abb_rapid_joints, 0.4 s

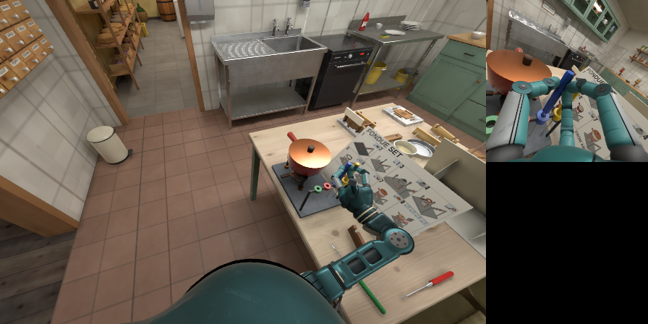R joints 56 24 88 91 -93 23, 552 -298 1068, 100 -6 -1, -6 -100 0, 7, tips 0 -21 152, 6 4 147, -6 4 147. Torso joints 665. Base. Head 9 49. Camera 107 12 1558, 65 10 -75, 15 -99 0
MoveAbsJ [56.3,24.1,88.5,90.6,-92.8,23.0], vmax, fine, tool0;
g_MoveTo 7.3;
Set_thumb [0.0,-21.3,151.8];
Set_index [6.2,3.6,146.8];
Set_middle [-6.4,3.7,146.9];
Set_torso [665.3];
Set_base [0.0,0.0,0.0];
Set_head [8.6,48.7];

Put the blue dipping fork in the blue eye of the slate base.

MoveAbsJ [56.2,23.4,85.8,90.2,-92.8,19.8], vmax, fine, tool0;
g_MoveTo 3.5;
Set_thumb [0.0,4.3,138.2];
Set_index [-11.4,-6.6,132.4];
Set_middle [11.1,-6.0,133.0];
